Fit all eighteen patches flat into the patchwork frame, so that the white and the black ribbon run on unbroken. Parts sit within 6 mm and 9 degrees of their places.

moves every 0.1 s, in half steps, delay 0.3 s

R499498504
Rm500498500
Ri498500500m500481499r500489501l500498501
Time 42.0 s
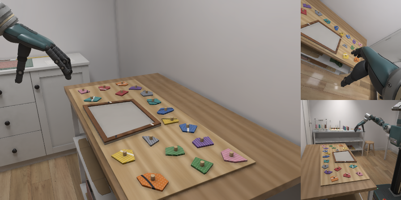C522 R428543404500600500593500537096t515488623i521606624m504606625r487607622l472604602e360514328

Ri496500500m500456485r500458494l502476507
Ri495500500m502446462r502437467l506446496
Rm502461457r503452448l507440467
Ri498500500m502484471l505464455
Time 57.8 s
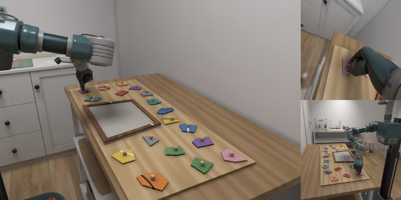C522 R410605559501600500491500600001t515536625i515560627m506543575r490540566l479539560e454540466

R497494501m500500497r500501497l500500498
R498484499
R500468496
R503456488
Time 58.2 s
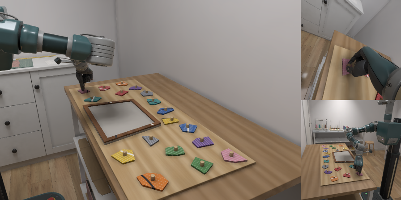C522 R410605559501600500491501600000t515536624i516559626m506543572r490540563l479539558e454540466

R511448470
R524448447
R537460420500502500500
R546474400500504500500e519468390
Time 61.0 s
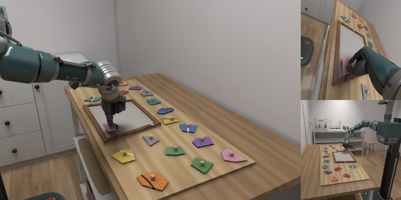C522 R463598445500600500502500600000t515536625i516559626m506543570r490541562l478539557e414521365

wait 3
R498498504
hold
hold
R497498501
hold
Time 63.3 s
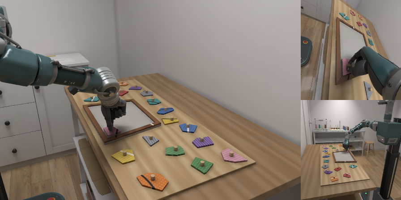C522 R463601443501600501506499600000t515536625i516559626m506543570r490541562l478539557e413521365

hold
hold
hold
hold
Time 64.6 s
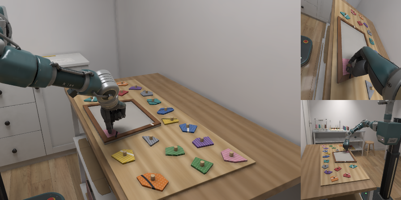C522 R463603442501600501506499600004t515533625i516561626m506543570r490541562l478539557e413521365

R501456518m500500502r500500502l501500502
R502454543t500498500m500500502
R507462571
R510476599r500499501
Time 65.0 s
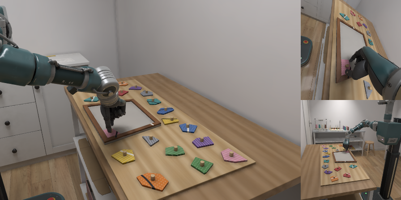C522 R463598443501600501506499600020t515522624i515572625m506543572r490541564l478539558e412521364

R512486618
R514494629
R514498634e601492583
R514500634e596486594
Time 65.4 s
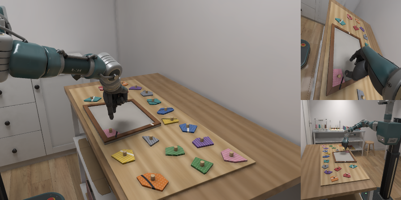C522 R465592454501600501506499600022t515521624i515573625m506543574r490541565l479539559e419521368

R514498634e588484602
R512500633500502500500
R514498634
R514498634
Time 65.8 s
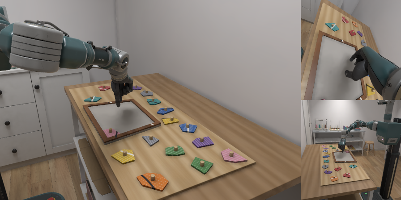C522 R468591481500600501506499600022t515521624i515573625m506543574r490540566l479539560e439521385

R514498634e550498622
R514500634
R514500634
R512498633501502498500
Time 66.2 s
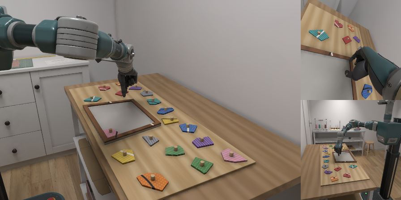C522 R472591511499600500507500600022t515521624i515573625m506543574r490540566l479539560e456520414

R513498631e510512632
R514500629
R513502625
R511510611
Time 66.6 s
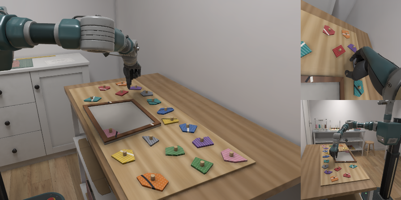C522 R475591538499600500507500600022t515521624i515573625m506543574r490540566l479539560e460522440

R509520592
R508530565
R505534542e480528554
R502530521
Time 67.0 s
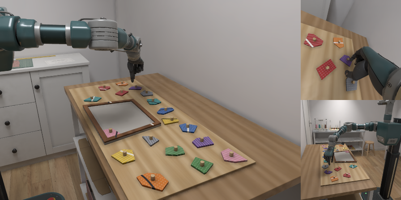C522 R478593562499600500507500600022t515521624i515573625m506543574r490540566l479539560e457527463

R498522508
hold
R498504499
hold
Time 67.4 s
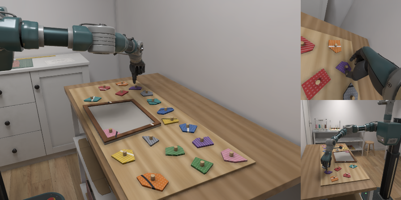C522 R479599570500600500507500600022t515521624i515573625m506543574r490540566l479539560e454531470

hold
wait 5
R500506500t500505500i500495500
R502514501
R502520501i500495500
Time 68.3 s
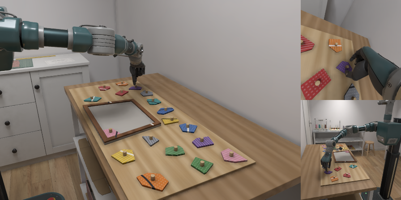C522 R479600570500600501507500600022t515521624i515573625m506543574r490540566l479539560e454532470

R501520503t500504500i500495500
R500516500i500495500
R497512501t500504500i500495500
Rt500504500i500495500
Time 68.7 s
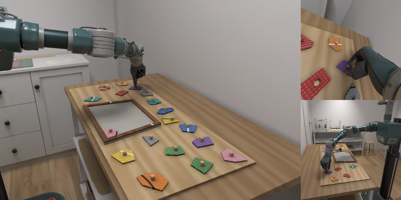C522 R480603570500600500508500600014t515526624i515567625m506543574r490540566l479539560e454534471

Rt500504500i500495500
Rt500504500i501495500
Rt500504500i501495500
Rt500504500i501495500
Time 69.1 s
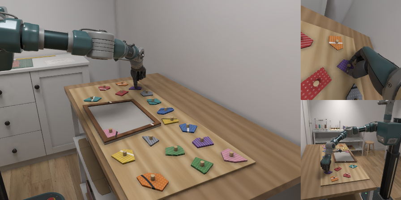C522 R481605570500600500507500600007t515531624i515561626m506543574r490540566l479539560e453536471

Rt500501499i500498499
Rt500503499i500496498m500500498r500500498l500500499
Rt500505499i500495499m500500497r500500497l500500498
R496492498m500500497l500500497
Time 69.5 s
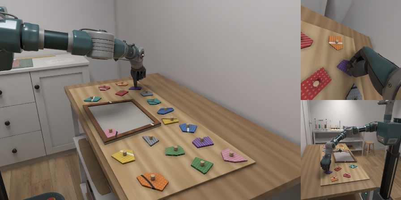C522 R481605570500600501507499600002t515533625i516557626m506543574r490540566l479539560e453536471

R496482498m500500498r500501498
R496466494498502499500
R495454487498504499500
R492446465500508500500e521452459
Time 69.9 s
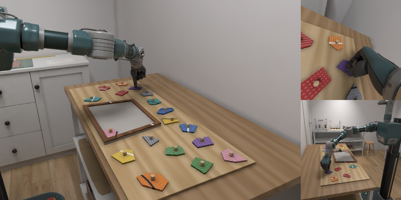C522 R480604570500600500508500600002t515534625i516557626m507544571r490540563l478539557e454535471

R486448439500514500500
R481458408500522500500
R475474387499528502500
R472488373499532502500
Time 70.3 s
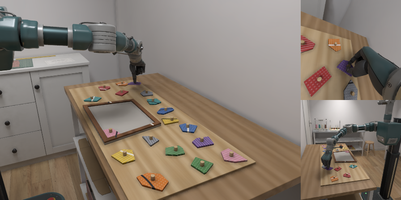C522 R480595565500600500511500599002t515534625i516557626m507544570r490541562l478539556e456529466

R469496370499532502500e502460380
R468500367500534500500
R468500369499534502500
R468500367497534501500
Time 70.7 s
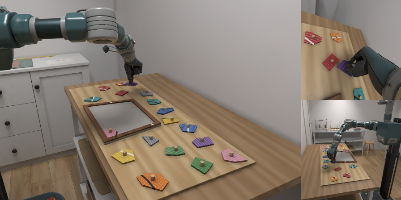C522 R475590539500600500533500594002t515534625i516557626m507544570r490541562l478539556e460515439

R470498368497534501500
R470498368498534499500e456510379
R470500368498534499500e446508378
R470500368497532501500e434510380
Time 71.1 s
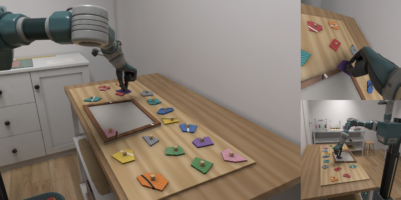C522 R469590515500600500552500586002t515534625i516557626m507544570r490541562l478539556e457514419

R472500369497532501500e422514386
R473500371497532501500
R472504377497532501500
R475512390497528501500
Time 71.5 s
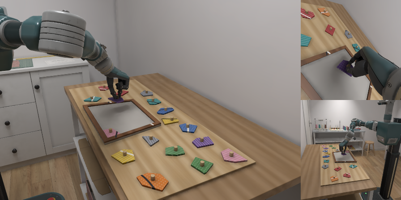C522 R464590489500600501570499572002t515534625i516557626m507544570r490541562l478539556e447517395

R479520407498524499500
R484530433500516500500
R487536457500510500500
R494532480
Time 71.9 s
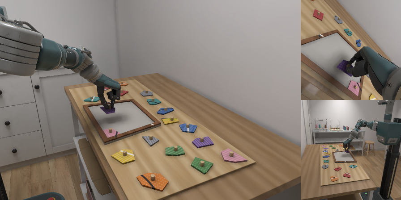C522 R459592463500600500584500554002t515534625i516557626m507544570r490541562l478539556e424521371

R497524492497502501500
R498512499
hold
hold
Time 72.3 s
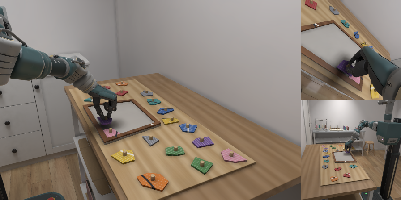C522 R457598457500600500587500550002t515534625i516557626m507544570r490541562l478539556e419522368

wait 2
R497500501501500498500
hold
R497502503503502499500
R498502504505502498500
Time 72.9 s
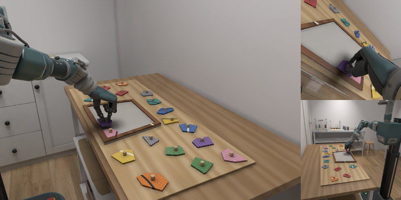C522 R457599457500600499587501550002t515534625i516557626m507544570r490541562l478539556e420522368

R498504504506502496500
R498506504
R498506504503500497500
R499506502
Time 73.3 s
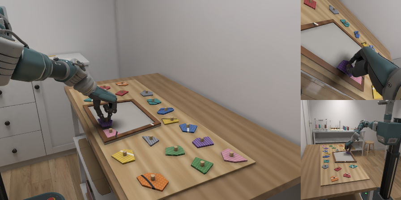C522 R458600457501600502587498549002t515534625i516557626m507544570r490541562l478539556e419522368

R498506499
R496508498
R495506496
R494506493
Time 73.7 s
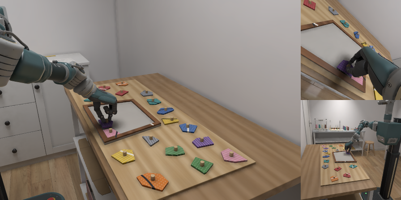C522 R458601457503600504587496549002t515534625i516557626m507544570r490541562l478539556e419523368

Rt501504499i501495498m500500499r500500499l501501499
R497502497
hold
hold
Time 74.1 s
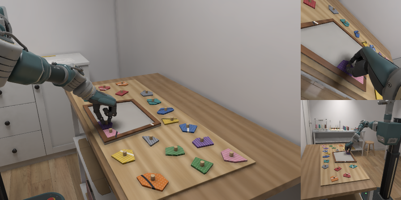C522 R457603456503600504587496549001t515534625i516557626m507544570r490541562l479539556e419523368

hold
R496502500t501503499i501496499
Rt500501500i500499500
Rt500499500i500501500
Rt500498500
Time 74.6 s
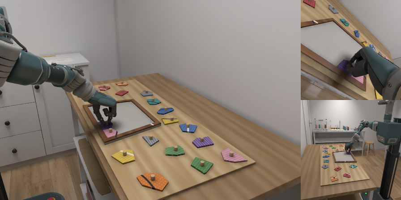C522 R457603456503600504587496549001t515534625i516557626m507544570r490541562l479540555e418523367

R497498501t500497500i500501499
R497494501t500497500i500502499
R499488502t500494500i499506499m500500501r500500501l500500501
R498482504t500490500i499511500m500500502r500500502l500500502
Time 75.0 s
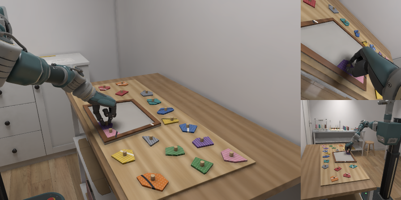C522 R457603456503600504587496549004t515533624i516559626m507544569r490541562l479540555e418523367

R499470506t500491500i499511500m500500502
R499458513500496500500m500500502r500500502l500500502
R499454535500484500500t500498500m500500502r500500502
R501460560500472500500m500500502
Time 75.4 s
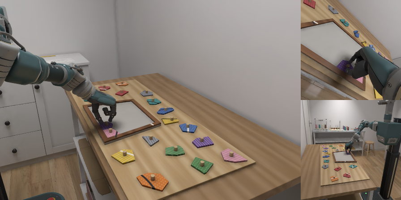C522 R457601456503600504587496549016t515525625i515568625m507544571r490541563l479540557e417523367

R503472589497460501500r500499501l500499501
R506484608497452501500r500499501
R505492623499444502500
R505498628500442500500
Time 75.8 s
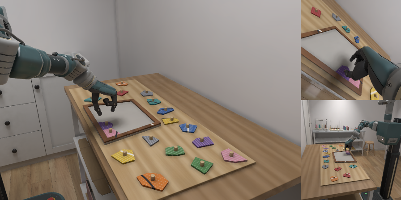C522 R457593464502600504580496560022t515521625i515573625m507543573r490541565l478540558e424522371

R505498630500442500500
R503500629498442499500e582470619
R503500629498440499500
R505500628498440499500
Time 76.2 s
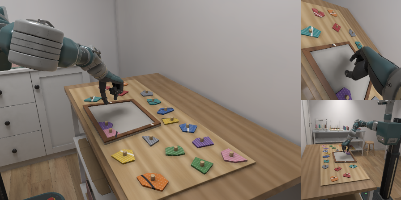C522 R459591488500600503552498585022t515521625i515573625m507543574r490540566l478539559e444520390

R505500628500442500500
R505500628501442498500
R503502624501444498500
R502506617501446498500
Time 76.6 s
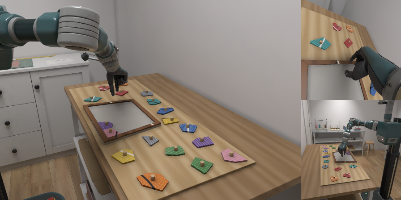C522 R461591514499600500513500599022t515521625i515573625m507543574r490540566l478539559e457514417

R500512601500452500500
R499520585500460500500
R499528561501470498500
R500534539501482498500
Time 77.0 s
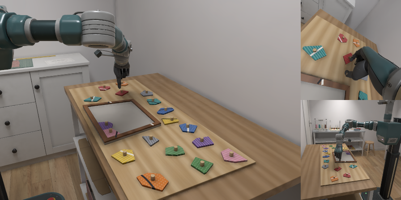C522 R462592539499600500475500597022t515521625i515573625m507543574r490540566l478539559e460523441

R498530519501490498500
R498520508
hold
hold
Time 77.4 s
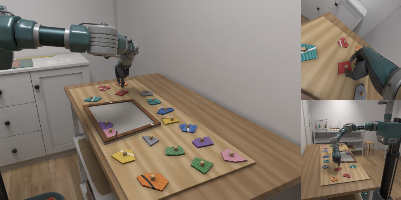C522 R462597549499600500459500591022t515521625i515573625m507543574r490540566l478539559e459529452

R497500501
hold
hold
R497506501t500506500i500495500e500498504
R499514502
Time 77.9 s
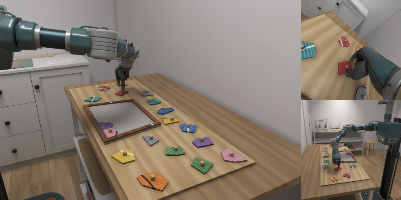C522 R462600550500600500457500590022t515521625i515573625m507543574r490540566l478539559e458532453

R499518502t500505500i500495500
R499520502t500505500i500495500
R497516501t500505500i500495500
R497512501t500505500i500495500
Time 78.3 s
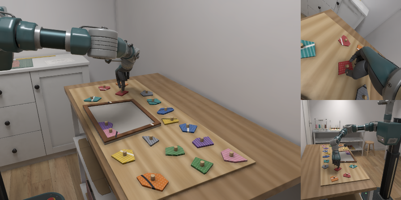C522 R463602551500600500457500590014t515526625i515568625m507543574r490540566l478539559e458532454

Rt500504500i501495500
R498502499t500505500i501495500
Rt500505500i501495500
Rt500505500i500495500
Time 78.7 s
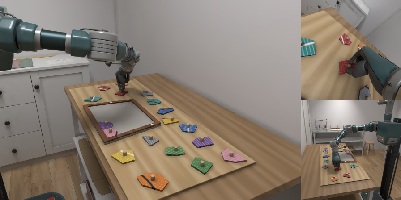C522 R463605551500600500457500590006t515532625i515562626m507543574r490540566l478539559e458534454

Rt500502499i500497499l501500500
Rt500503498i500496498m500500499r500500498l501500499
Rt500504498m500500497l501501498
R497498501r500500497
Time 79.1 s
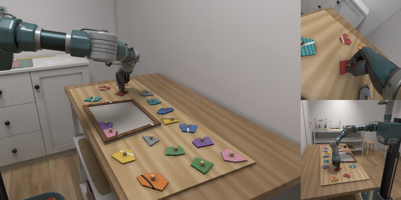C522 R463605551500600500457500590001t515535625i516559626m507544574r490540566l478539559e458534454

R497492501m500500497r500501498l500501498
R497484501
R495468496501504498500
R492456490501512498500
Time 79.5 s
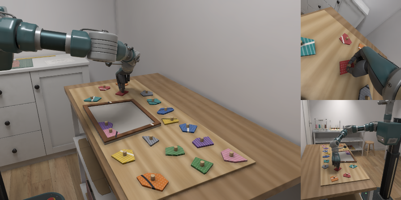C522 R463605551500600500457500590001t515535624i516559625m507544571r490540563l479540557e458534454

R487450474500528500500e511444461
R482452463500542500500e510422450
R480464458500550500500e505410456
R478478457500550500500e498406466
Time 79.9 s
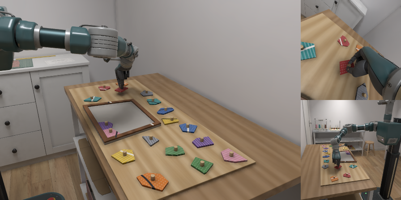C522 R462598549500600500462500593001t515535624i516559625m507544570r490541562l479540556e459530452

R478488457499550502500e495428473
R475490458499550502500e497470459
R473494457499552502500e501520445
R476496456500554500500e502546444
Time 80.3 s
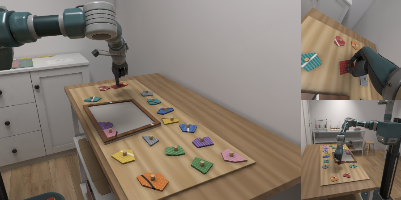C522 R458592540501600500498500600001t515535624i516559625m507544570r490541562l479540556e460509442

R477496450498564499500e500548447
R471496443499576497500e499542460
R468498435501584498500e499538473
R467498432501584498500
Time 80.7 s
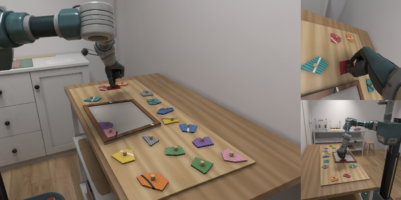C522 R454591530500600500535500593001t515535624i516559625m507544570r490541562l479540556e460515431

R468498430500584500500e499526508
R465502431498586499500e504526520
R465504431498584499500e503522532
R466508434497580501500e502518538
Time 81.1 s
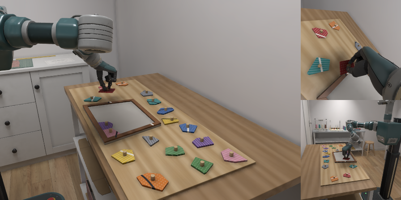C522 R448591516500600501581499559001t515535624i516559625m507544570r490541562l479540556e459522427

R470512440497572501500e500524533
R474520446496564500500e501524531
R478528457496550500500e500516529
R484534468497538501500e499514522
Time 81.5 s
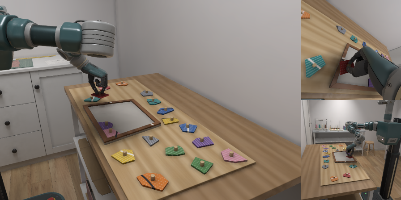C522 R442592503500600501600500508001t515535624i516559625m507544570r490541562l479540556e460526433

R487532481497524501500e499518513
R493524490e498516505
R496514498e499508502
R497506501e500500500
